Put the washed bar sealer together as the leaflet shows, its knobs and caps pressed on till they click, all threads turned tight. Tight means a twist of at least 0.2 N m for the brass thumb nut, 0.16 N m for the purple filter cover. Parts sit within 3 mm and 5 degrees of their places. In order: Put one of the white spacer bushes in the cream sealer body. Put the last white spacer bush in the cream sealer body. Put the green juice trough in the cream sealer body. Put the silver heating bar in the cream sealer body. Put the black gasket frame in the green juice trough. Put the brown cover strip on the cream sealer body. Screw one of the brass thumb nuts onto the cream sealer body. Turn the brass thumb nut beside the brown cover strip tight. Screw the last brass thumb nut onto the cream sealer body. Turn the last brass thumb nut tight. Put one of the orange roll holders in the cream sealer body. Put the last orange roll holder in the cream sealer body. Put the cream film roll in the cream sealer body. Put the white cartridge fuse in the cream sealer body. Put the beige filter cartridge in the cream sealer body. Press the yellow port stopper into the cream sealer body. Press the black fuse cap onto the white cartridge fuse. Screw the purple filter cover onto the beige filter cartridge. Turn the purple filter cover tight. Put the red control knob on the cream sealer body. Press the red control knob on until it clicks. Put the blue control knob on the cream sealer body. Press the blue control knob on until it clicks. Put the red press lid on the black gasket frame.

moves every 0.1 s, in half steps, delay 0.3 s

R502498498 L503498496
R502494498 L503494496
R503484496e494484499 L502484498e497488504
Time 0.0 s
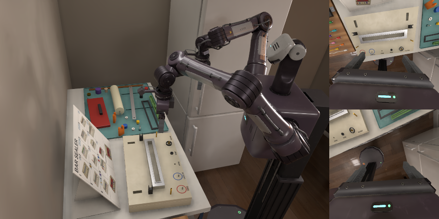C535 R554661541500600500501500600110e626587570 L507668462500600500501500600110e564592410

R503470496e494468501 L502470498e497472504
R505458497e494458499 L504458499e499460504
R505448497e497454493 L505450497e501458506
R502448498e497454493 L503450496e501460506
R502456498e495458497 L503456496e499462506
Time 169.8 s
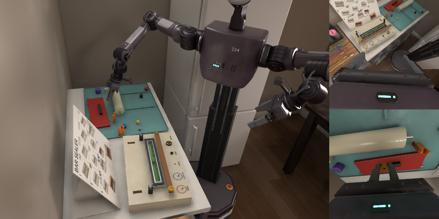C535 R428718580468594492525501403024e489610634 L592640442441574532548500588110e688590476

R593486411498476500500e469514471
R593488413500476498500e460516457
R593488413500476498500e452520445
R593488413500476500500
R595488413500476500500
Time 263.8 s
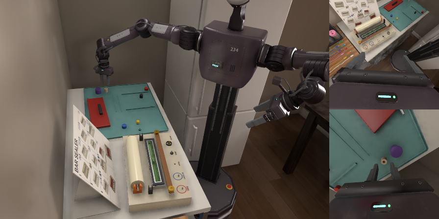C535 R412724634500600500404500529034e479618623 L591640442441574533548500587110e687591475

hold
hold
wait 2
R504498501e497490495
R506498499e498492498
hold
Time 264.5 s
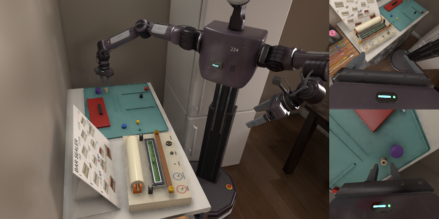C535 R412726635500600500404500529034e478619622 L591640442441574533548500587110e687591475

hold
hold
hold
hold
hold
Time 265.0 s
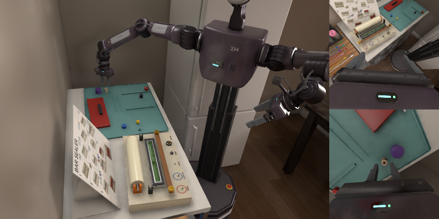C535 R412726634500600500404500529034e478618622 L591640442441574533549500587110e688591475

hold
R502518502
R502540502
R500544500
R502536500
R506522501
R504506501500500500500
R504498501
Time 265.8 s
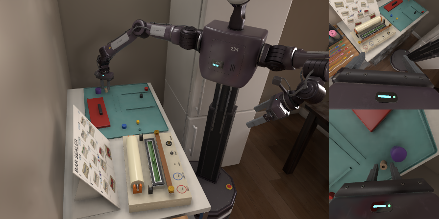C535 R412734635500600500404500529034e475618618 L591640442441574533548500587110e688591475

hold
hold
R502498500500500500484
hold
hold
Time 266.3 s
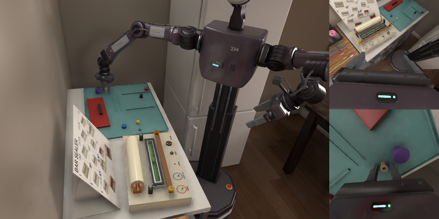C535 R412736635500600500404500529034e474619615 L591640442441574533548500587110e688591475

hold
hold
hold
R502494500
R502472500
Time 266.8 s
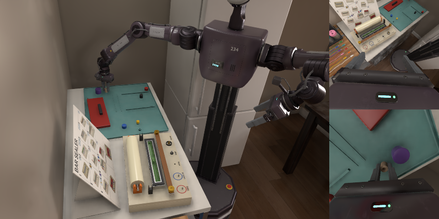C535 R412736635501600500404501529020e473619615 L591640442441574533549500587110e688591475

R504450501
R509448498
R512454490e515480526
R521462478e519476526
R530468463
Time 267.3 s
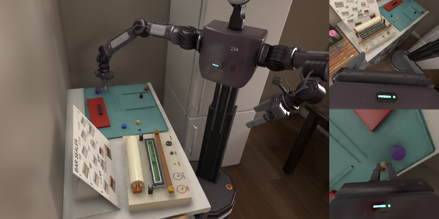C535 R412729635500600500404500529020e476617619 L591640442441574533549500587110e688591475

R542472443500498500500
R555476431
R565480419500498500500
R571482410498496500500
R574484405498496500500
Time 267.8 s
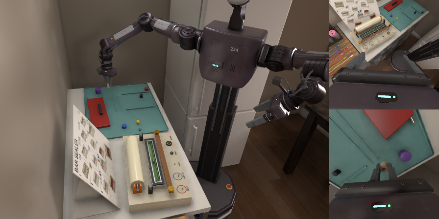C535 R419721626500600501404500528020e483611628 L591640442441574533548500587110e687591475

R577486401500496500500e514502513
R579488402e505506505
R577488401498496500500e500508500
R579488404
R579488404498496498500
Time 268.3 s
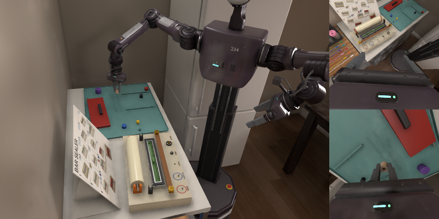C535 R440716599500600501403499525020e490607636 L591639442441574533549500587110e687591475

R577490403
R577492403500496500500
R577492401500496500500
R577492401
R577492403500496498500
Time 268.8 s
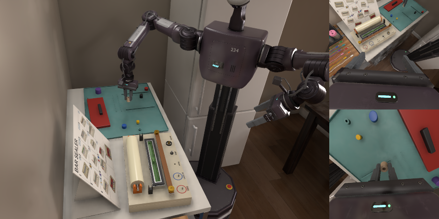C535 R459713574500600500402500522020e487609633 L591640442441574533548500587110e687591475

R577494403
R577494403498496500500
R579494404498496500500e454520383
R577494403500496500500
R575494403
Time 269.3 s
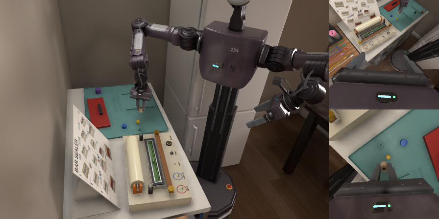C535 R482711544500600501402500518020e473616614 L591640442441574533548500587110e687591475

R581498404500498500500e490508355
R579498404498496500500e503482356
R571496408498496500500e517474363
R566498417e529478375
R557500432500498500500e530480400
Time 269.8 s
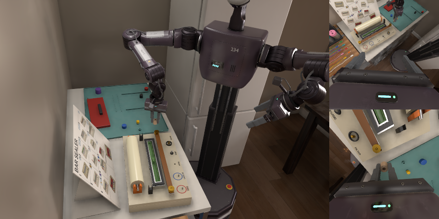C535 R503710516500600501401500515020e465620579 L591640442441574533548500587110e688591475

R544502446e530492422
R530510463498498500500
R518518479498498498500
R510522492
R502522498
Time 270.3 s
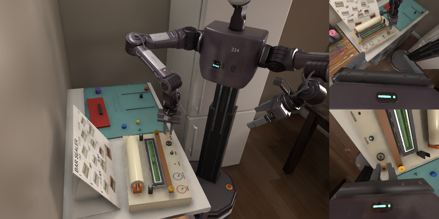C535 R518711496499600501401499513020e472614548 L591640442441574533548500587110e688591476

R500518502
R500512502
hold
hold
hold
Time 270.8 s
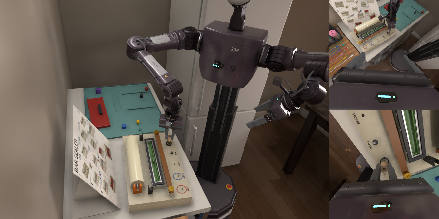C535 R520717494500600500401500512020e474618544 L591640442441574533549500587110e688591476

hold
hold
R497500504
R497500505
hold
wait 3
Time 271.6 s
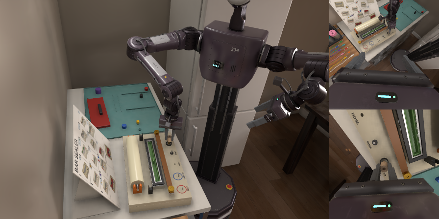C535 R520717494500600500401500513020e474618544 L591640442441574533548500587110e688591476

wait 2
R500506502
R499512504500498502500
R499516504
R500518502
R500518502
R500516502
hold
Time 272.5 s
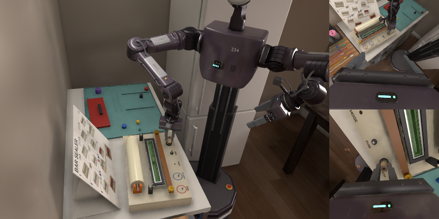C535 R520719494500600500401500512020e475620543 L591640442441574533548500587110e688591476

R499502504
hold
hold
R500500502
R500502502
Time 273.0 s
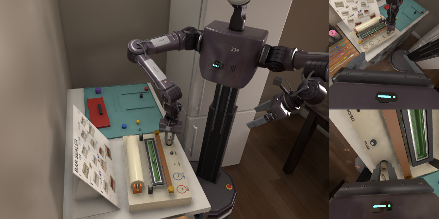C535 R520723494500600500401500512020e475621543 L591640442441574533549500587110e688591476

hold
hold
R500502502500500500514
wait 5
R499486504
R499462504
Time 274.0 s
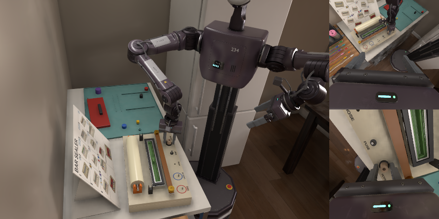C535 R520724494500600500401500512034e475622543 L591640442441574533548500587110e688591476

R497452505e492472509
R494458511e491476513
R482468527e484480527
R464478546
R446490567
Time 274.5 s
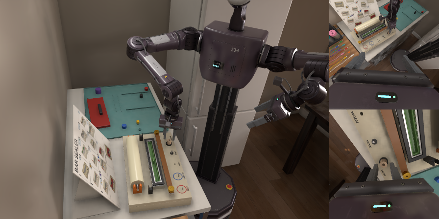C535 R520717494500600500401500512034e474618544 L591640442441574533548500587110e688591476

R432498584
R426508595
R423512597e484500621
R423514597e498502624
R424518595e508504624
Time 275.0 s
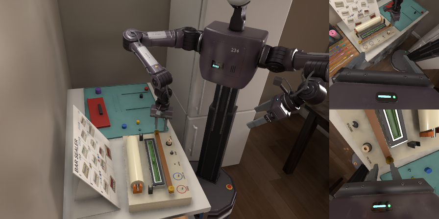C535 R506713511500600500401500512034e467615563 L591640442441574533549500587110e688591476

R426524593
R427524589500502500500
R437528581
R451530562
R469530541
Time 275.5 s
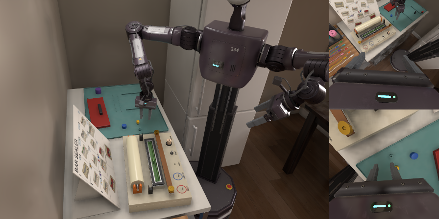C535 R487717534500600500401500512034e467616598 L591640442441574533549500587110e688591476

R486528520
R497524505
R500516500
R502506500
R504500503
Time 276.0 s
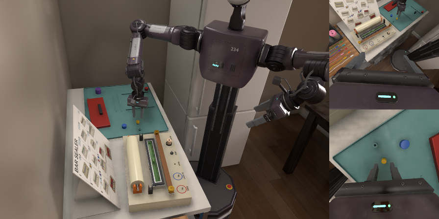C535 R475726549500600500401500512034e472617612 L591640442441574533548500587110e688591475

hold
hold
hold
hold
hold
